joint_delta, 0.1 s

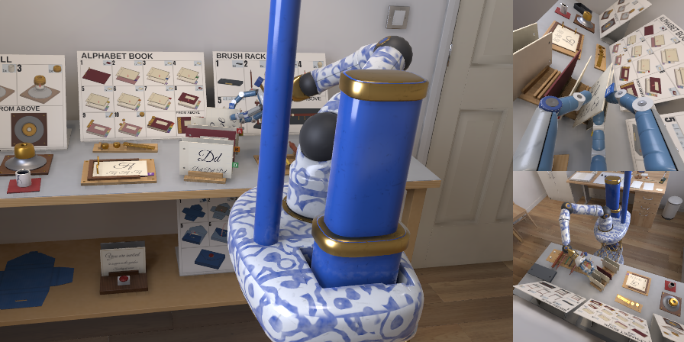R joints 55 63 60 98 19 40 -16, 594 85 943, 25 86 -45, 96 -28 1, 24, tips 0 -20 146, 17 10 146, -17 10 146. Torso joints 508. Base. Camera -970 426 1476, 88 -24 -41, -23 -97 6

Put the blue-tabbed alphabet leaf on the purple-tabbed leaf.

R543604535490515522430493t500504500i496498500m504498500
